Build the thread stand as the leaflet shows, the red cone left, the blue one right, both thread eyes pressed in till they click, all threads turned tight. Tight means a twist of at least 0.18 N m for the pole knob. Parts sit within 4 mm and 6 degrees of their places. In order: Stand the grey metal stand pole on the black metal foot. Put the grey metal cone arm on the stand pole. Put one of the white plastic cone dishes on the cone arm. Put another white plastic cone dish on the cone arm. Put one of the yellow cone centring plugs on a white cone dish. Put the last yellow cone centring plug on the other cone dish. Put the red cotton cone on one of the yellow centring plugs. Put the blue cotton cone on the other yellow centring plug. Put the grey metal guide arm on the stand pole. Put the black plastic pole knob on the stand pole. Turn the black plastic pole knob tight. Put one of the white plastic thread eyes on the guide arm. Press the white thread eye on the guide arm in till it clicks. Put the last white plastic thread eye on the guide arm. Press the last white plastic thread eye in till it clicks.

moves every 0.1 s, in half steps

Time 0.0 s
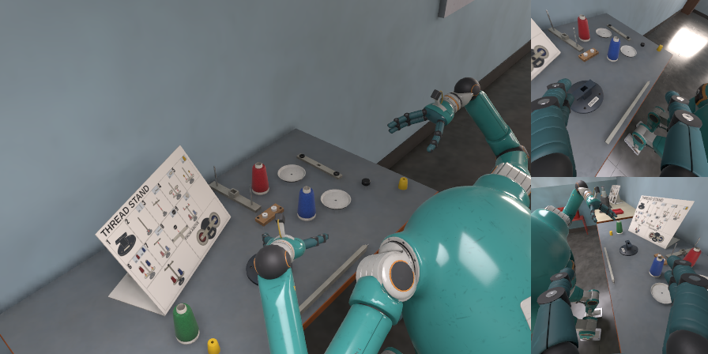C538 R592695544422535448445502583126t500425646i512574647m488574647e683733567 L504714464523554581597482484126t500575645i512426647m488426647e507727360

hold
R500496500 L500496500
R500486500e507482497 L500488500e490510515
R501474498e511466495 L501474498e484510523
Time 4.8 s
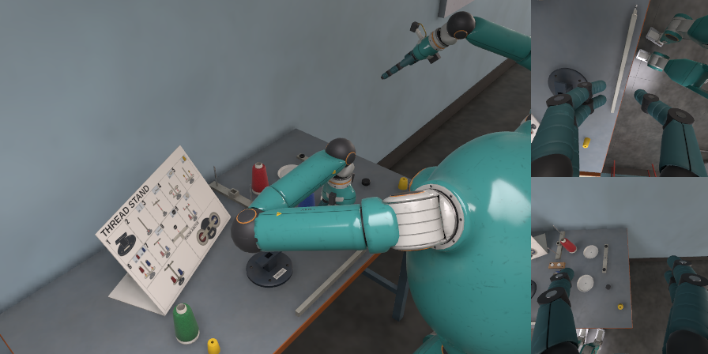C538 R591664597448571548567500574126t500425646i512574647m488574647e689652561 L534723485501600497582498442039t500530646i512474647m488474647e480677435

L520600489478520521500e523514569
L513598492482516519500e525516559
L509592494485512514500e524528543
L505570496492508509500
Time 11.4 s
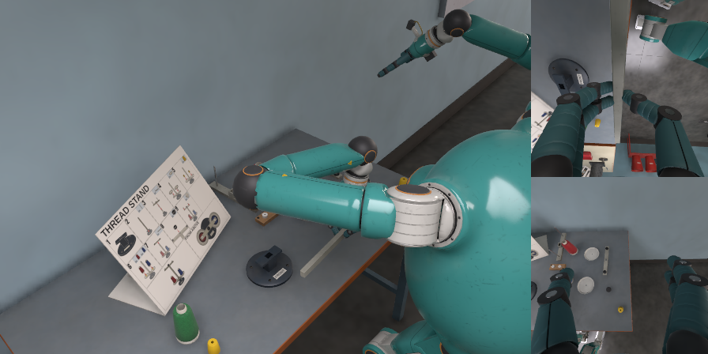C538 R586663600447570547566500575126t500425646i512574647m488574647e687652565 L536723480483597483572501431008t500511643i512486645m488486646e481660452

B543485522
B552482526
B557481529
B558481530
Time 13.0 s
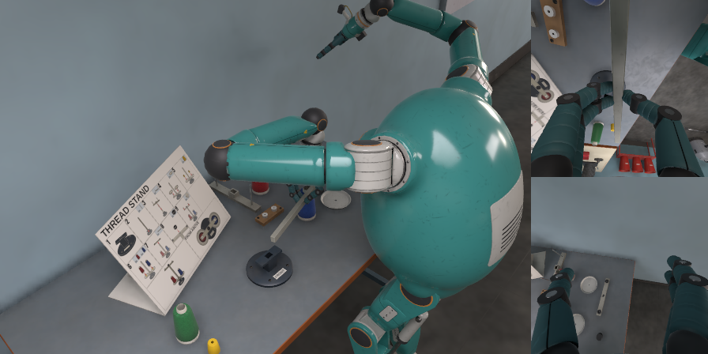C538 R543664641440571537552500585126t500425646i512574647m488574647e647652624 L513723514487597480583500444008t500511643i512486645m488486646e463660477

hold
hold
hold
L500474500505500496500
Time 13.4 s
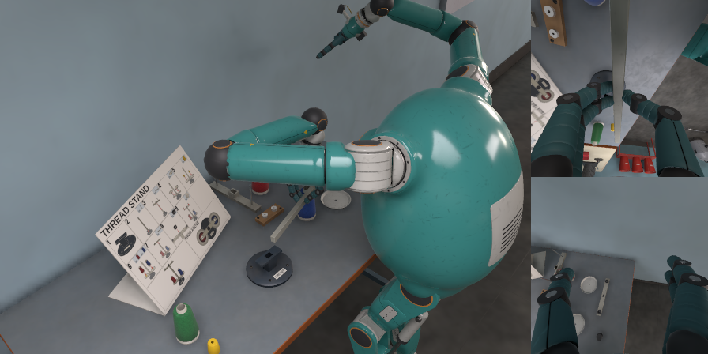C538 R543664641440571537552500585126t500425646i512574647m488574647e646652624 L513722514487597480583500444008t500511643i512486645m488486646e463660477

L498446499513502492500
L498420496522504486500
L499410497525504481500
L499426497521504483500e496514436
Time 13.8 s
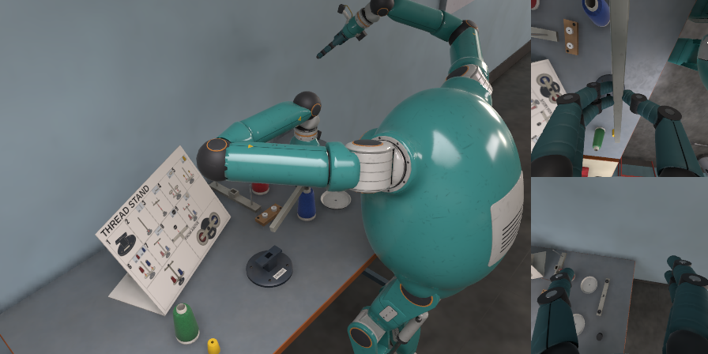C538 R543664641440571537552500585126t500425646i512574647m488574647e647652624 L513705514497600496581500442008t500511643i512486645m488486646e462651464

L498452496515502489500e499584470
L496470495511500491500e503606492
L495470497510500492500e506576495
L498470496510500492500e507542490
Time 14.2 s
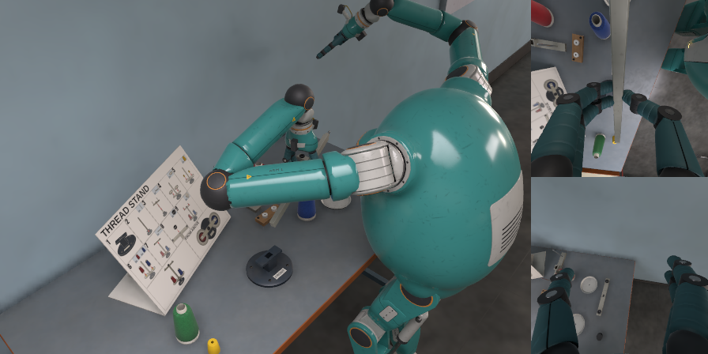C538 R543664641440571537552500585126t500425646i512574647m488574647e646652625 L512698513504600506581500441008t500511643i512486645m488486646e462668459

L497466498512502494500e504512481
L493450495519504486500e501474442
L486422488528504478500e505452399
L476406478535504473500
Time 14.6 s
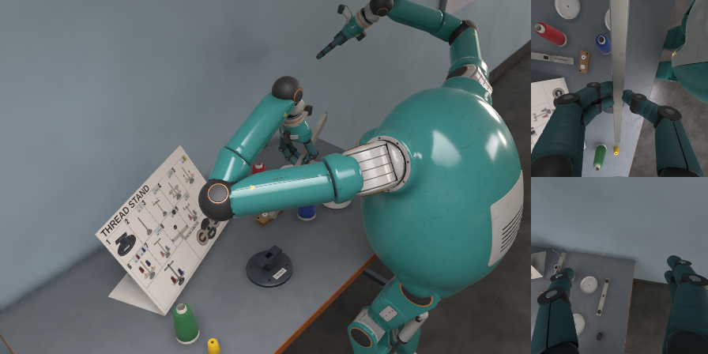C538 R543664641440571537552500585126t500425646i512574647m488574647e646652624 L511685512517596522580500439008t500511643i512486645m488486646e463665447

L467410467535504473500e533488367
L459430462534504475500
L451452459530506477500
L444468454528504478500e538574441
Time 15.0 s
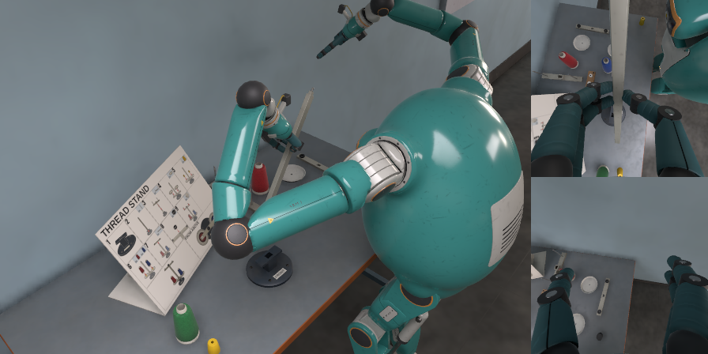C538 R543664641440571537552500585126t500425646i512574647m488574647e647652624 L502671504536583543577500437008t500511643i512486645m488486646e471669423

L436488446529504476500e545594453
L428508435531506473500e558598448
L430538437535506471500m500522490e573590441
L440566446535504471500e576592458
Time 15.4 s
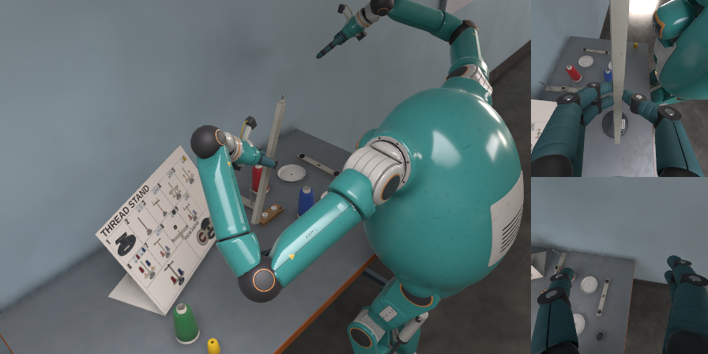C538 R543664641440571537552500585126t500425646i512574647m488574647e647652624 L488675492552560560575500434008t500511643i512486645m488486646e484688412

L457592463533504470500e577608487
L476604478533504470500e575610511
L488608489529504472500e570596519
L496604495524504475500
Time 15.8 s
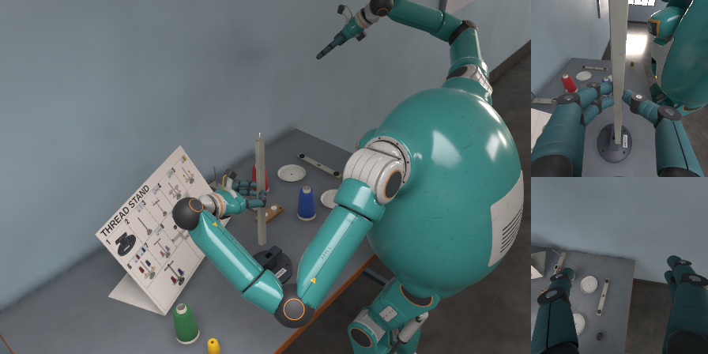C538 R543664641440571537552500585126t500425646i512574647m488574647e646652625 L483693488563534569574500432008t500511643i512486645m488486646e500710412

L499582497515504486500
L500556500506502495500
L502530501
L502512501
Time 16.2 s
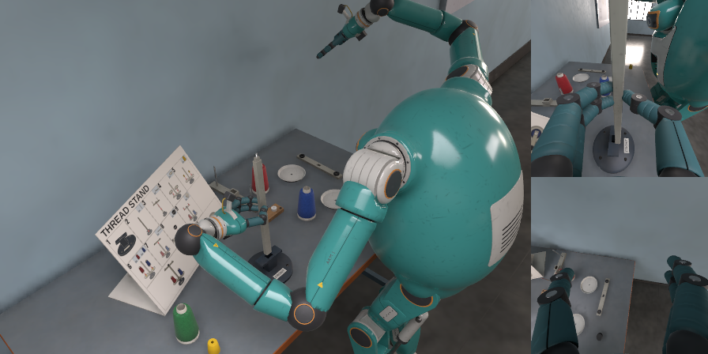C538 R543664641440571537552500585126t500425646i512574647m488574647e646652625 L483705488567524571573500431008t500511643i512486646m488486646e506718415

hold
hold
hold
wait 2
L504484508501496503500
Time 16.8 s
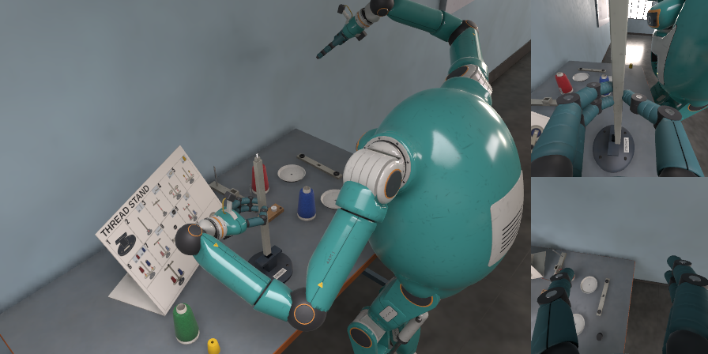C538 R543664641440571537552500585126t500425646i512574647m488574647e646652625 L483706488566525571573500431008t500511643i512486646m488486646e506718415

L510470514500492507500
L511470515499490509500
L509480511498492506500
L505492506501496503500
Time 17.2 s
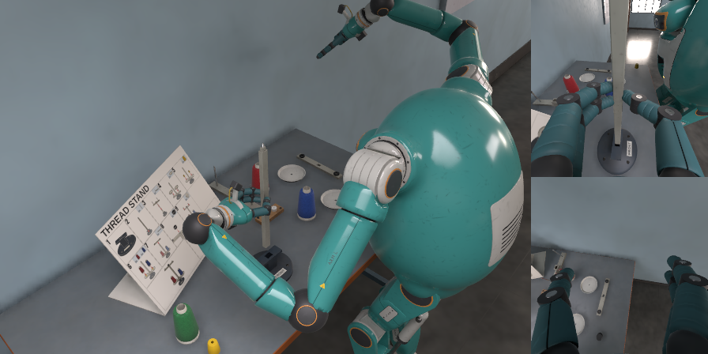C538 R543664641440571537552500585126t500425646i512574647m488574647e646652625 L485701491561528574577503436008t500511643i512486646m488486646e507717413

L502500501
L500504500
L500506500
L500506500
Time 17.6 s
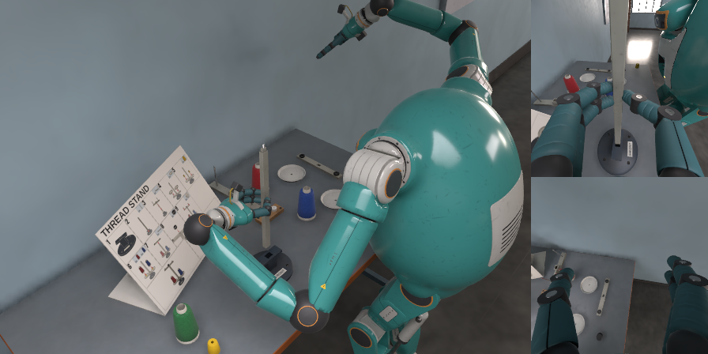C538 R543664641440571537552500585126t500425646i512574647m488574647e646652625 L485702491560528575577504436008t500511643i512486646m488486646e508718413

L500506500
L500506500
L500506500
hold
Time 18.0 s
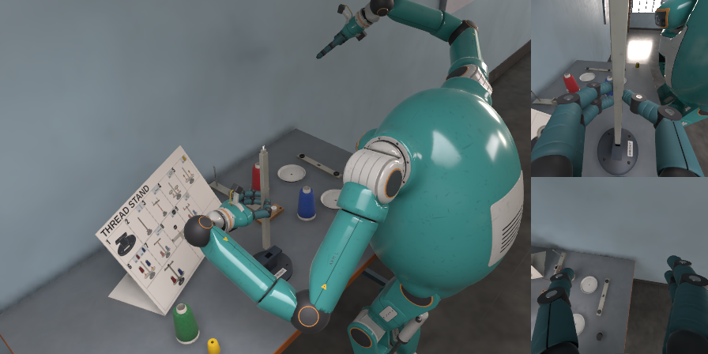C538 R543664641440571537552500585126t500425646i512574647m488574647e646652625 L485703491560528575577504436008t500511643i512486646m488486646e508718414

hold
L500500500
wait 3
L500516500
L500532500
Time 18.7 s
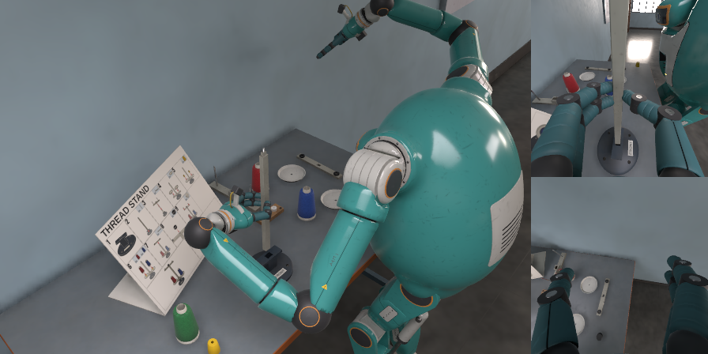C538 R543664641440571537552500585126t500425646i512574647m488574647e646652625 L485705491560528575577504436008t500511643i512486646m488486646e509719414

L501536498
L501530498
L500522500
L500518500
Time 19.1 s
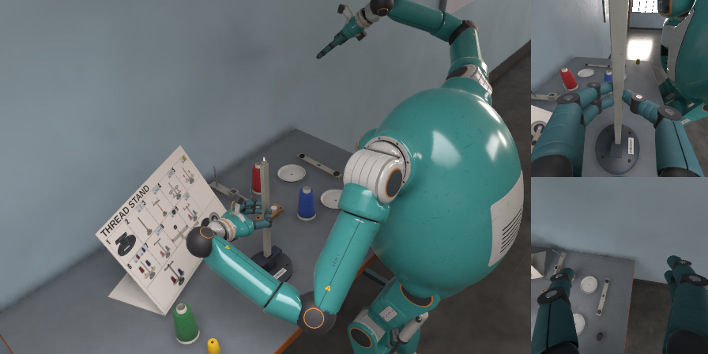C538 R543664641440571537552500585126t500425646i512574647m488574647e646652625 L485711491560528575577504436008t500511643i512486646m488486646e512721414

L500516500
L500512500
L500510500
hold
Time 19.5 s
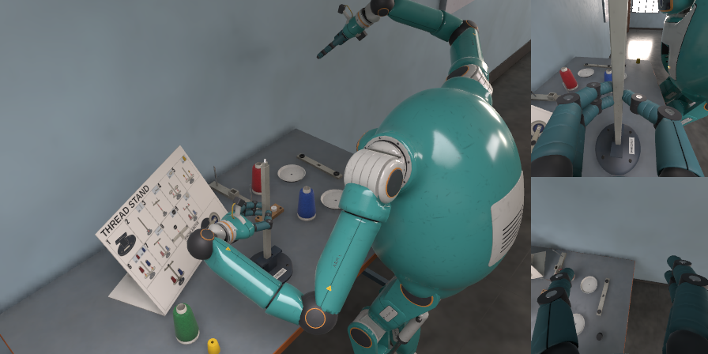C538 R543664641440571537552500585126t500425646i512574647m488574647e646652624 L485713491560528575577505436008t500511643i512486646m488487646e512721415

Lm500522489
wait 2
Lt500483492i500514494m500517492
Lt500494498i500505499m500506498
Lt500501500i500499500m500499500
Lt500502500i500498500m500498500
Lt500503500i500497500m500497500
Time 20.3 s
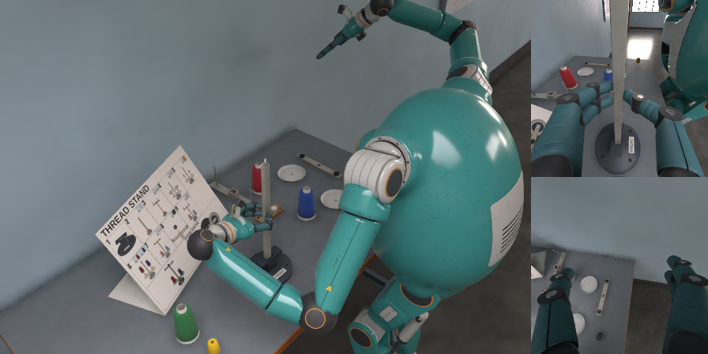C538 R543664641440571537552500585126t500425646i512574647m488574647e646652625 L485713491560528575577504436011t500513643i512485646m488485646e512722415

Lt500503500i500496500m500496500
Lt500513501i500489500m500489500
Lt500513501
Lt500511501m500492500
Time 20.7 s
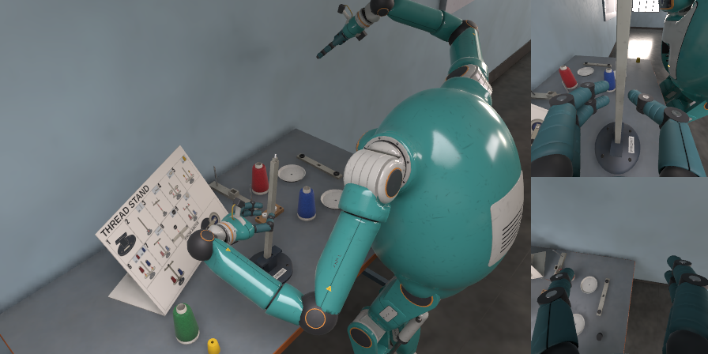C538 R543664641440571537552500585126t500425646i512574647m488574647e646652625 L485714491560528575577504436030t500523644i512476646m488476646e513722415

Lt500505501
Li500498501
Lt500501501
hold
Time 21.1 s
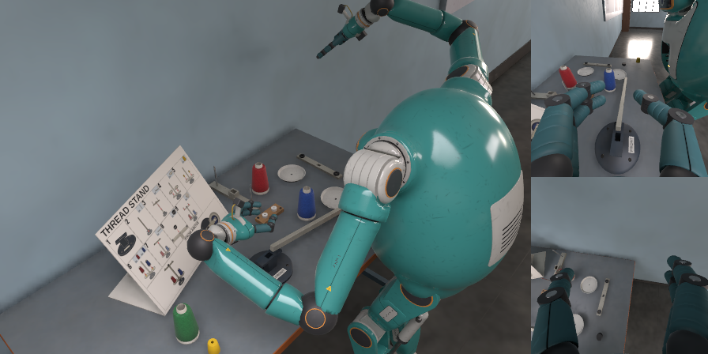C538 R543664641440571537552500585126t500425646i512574647m488574647e646652625 L485714491560528575577504436039t500528645i512472647m488473646e513722415

Lt500501500
hold
hold
L485494483
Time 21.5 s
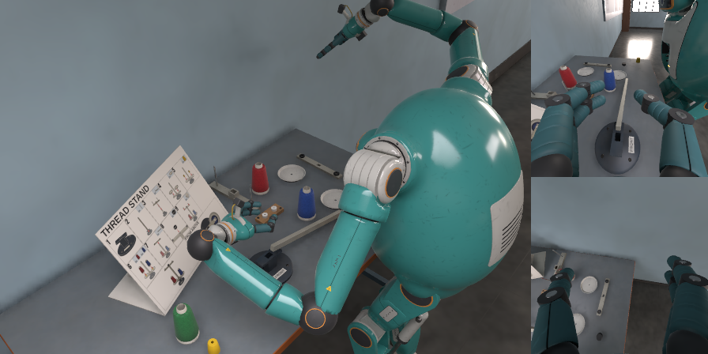C538 R543664641440571537552500585126t500425646i512574647m488574647e646652625 L485714491560528575577504436040t500529645i512472647m488473646e513722415

L471484465
L459470450499498502500
L456456448497496501500
L469430471493490503500
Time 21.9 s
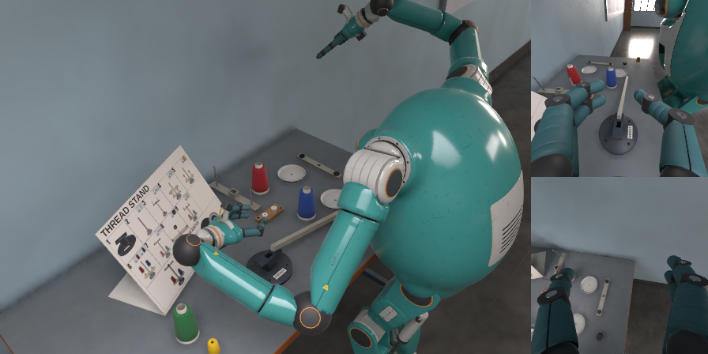C538 R543664641440571537552500585126t500425646i512574647m488574647e646652625 L478709483559529575578504437040t500529645i512472647m488473646e508716411

L484408501491482506500
L490400522487474508500
L486402531487470508500
L479410541485470507500e459442486
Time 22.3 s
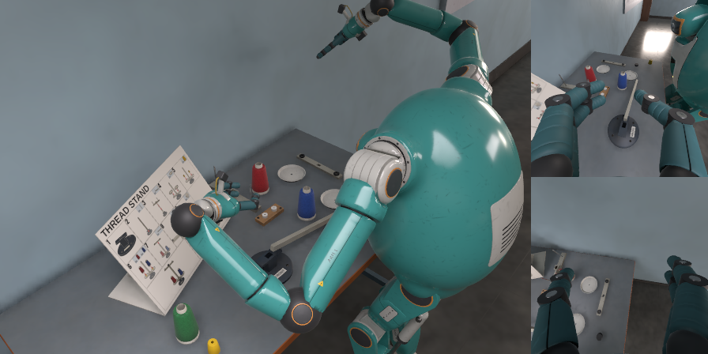C538 R543664641440571537552500585126t500425646i512574647m488574647e646652625 L473688484544539581587503452040t500529645i512472647m488473646e501707407

L472416551487470505500e450434492
L466426559485470504500
L463434567485470504500
L460440572485470504500
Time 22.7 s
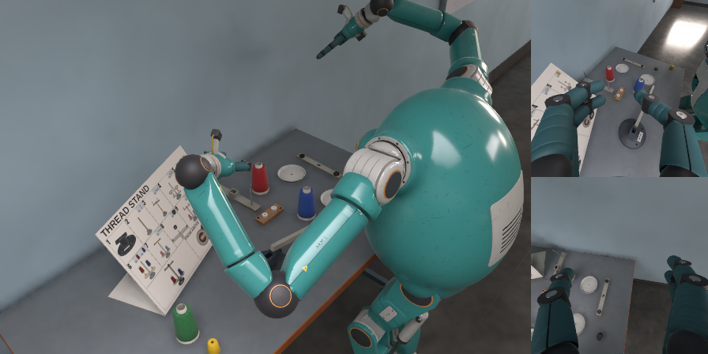C538 R543664641440571537552500585126t500425646i512574647m488574647e646652625 L466672497524551583596502471040t500529645i512472647m488473646e489691406

L456450577485470504500
L455460583484470501500
L454468585484468501500
L456478577487470501500
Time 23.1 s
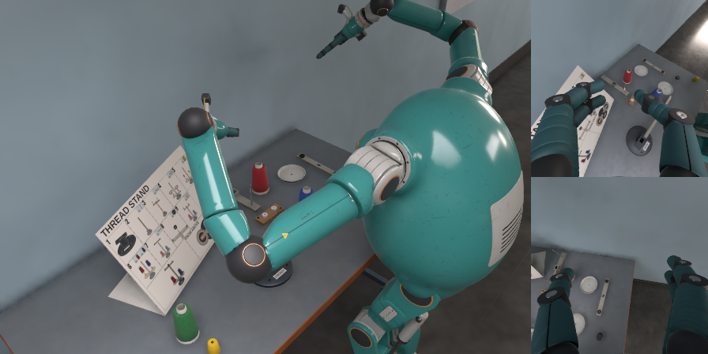C538 R543664641440571537552500585126t500425646i512574647m488574647e646652625 L458664512508560580600500490040t500529645i512472647m488473646e478669411

L459486566488474499500
L460492562488476499500e467448555
L457500565488476499500e460486572
L459508569491480499500
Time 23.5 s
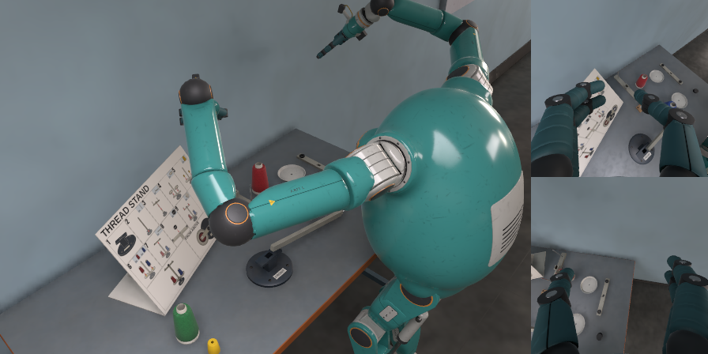C538 R543664641440571537552500585126t500425646i512574647m488574647e646652624 L447661528492569572599500511040t500529645i512472647m488473646e471657423

L470516554494488498500
L482514534
L491510513
L497504505
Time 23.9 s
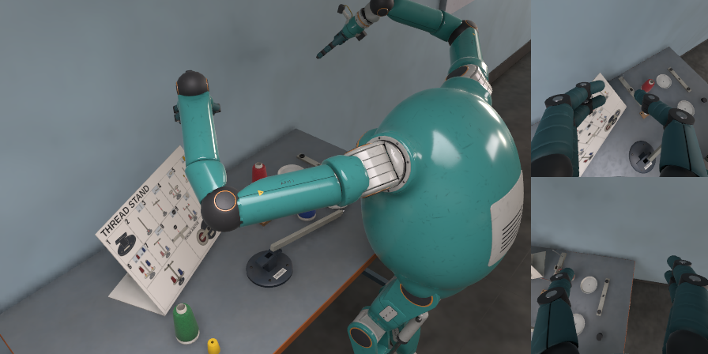C538 R543664641440571537552500585126t500425646i512574647m488574647e646652625 L443663537489571570599500516040t500529645i512472647m488473646e467658432

hold
hold
hold
Re509472494
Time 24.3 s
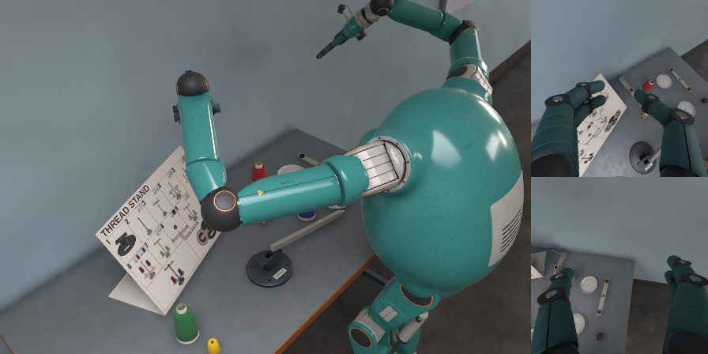C538 R543664641440571537552500585126t500425646i512574647m488574647e646652625 L443664537488571570599500516040t500529645i512472647m488473646e467658432

Re520454489
Re519448486
Re514454487
R500498500e514458487
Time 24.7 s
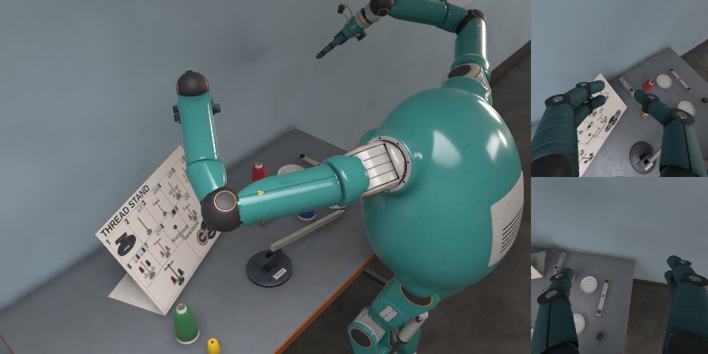C538 R543664641440571537552500585126t500425646i512574647m488574647e650642622 L443664537488571570599500516040t500529645i512472647m488473646e467658432

Re511462488
Re507470490
R502500501e507470490
Re507470490
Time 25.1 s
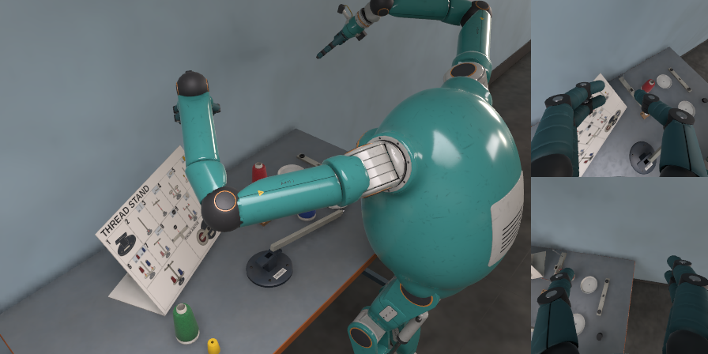C538 R543664641440571537552500585126t500425646i512574647m488574647e652635620 L443664537488571570599500516040t500529645i512472647m488473646e467658432

Re506474492
Re504474491
Re502474490 Le501496498
Re502478490
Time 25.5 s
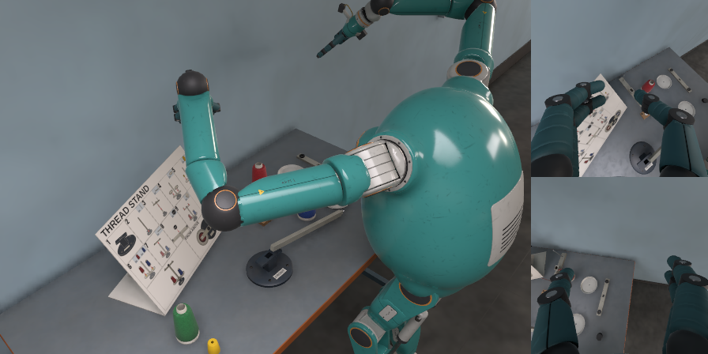C538 R543663641440571537552500585126t500425646i512574647m488574647e653629617 L443663537488570570599500516040t500529645i512472647m488473646e467658432

Re500484493 L500506500
Re502478490
Re501474488
R500502500500500500500e500476490
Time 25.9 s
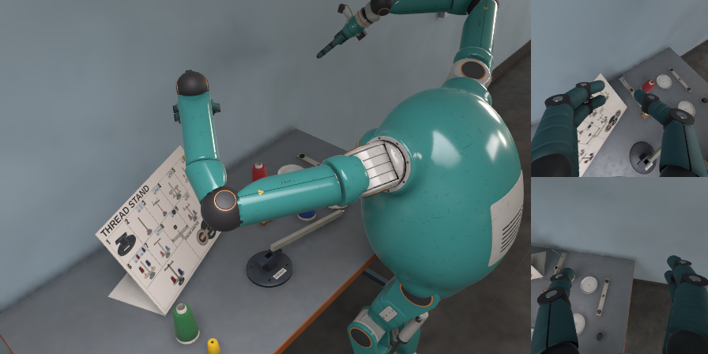C538 R543664641440571537552500585126t500425646i512574647m488574647e653624616 L443663537488571570599500516040t500529645i512472647m488473646e467658432

Re500478490
Re497478491
Re498476489
Re499474487
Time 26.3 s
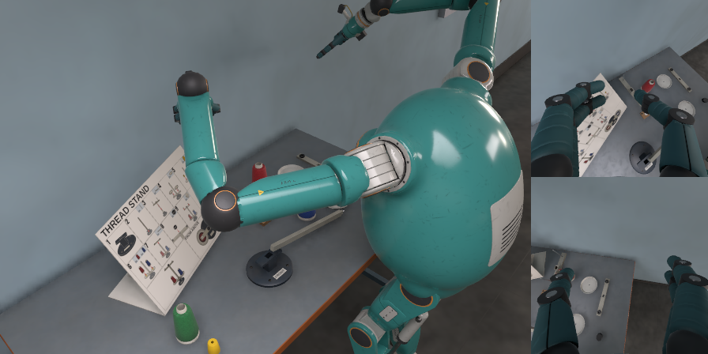C538 R543664641440571537552500585126t500425646i512574647m488574647e653619613 L442664537488571570599500516040t500529645i512472647m488473646e467658432

Re497472486
Re496470485
Re494468484
R498500499e493466483
